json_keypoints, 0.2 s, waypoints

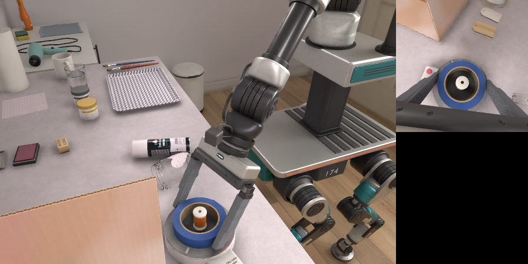R 635 391 812, 48 15 -86, 30 -95 0, 121. Camera 783 791 1326, -29 -77 -56, -93 36 -1
{"arm": {"points": [577.4, 373.0, 916.1, 613.5, 458.4, 812.4, 656.2, 324.2, 812.4]}}

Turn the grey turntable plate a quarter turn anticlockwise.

{"arm": {"points": [587.6, 356.0, 912.7, 589.8, 448.3, 808.5, 677.9, 338.1, 808.3]}}
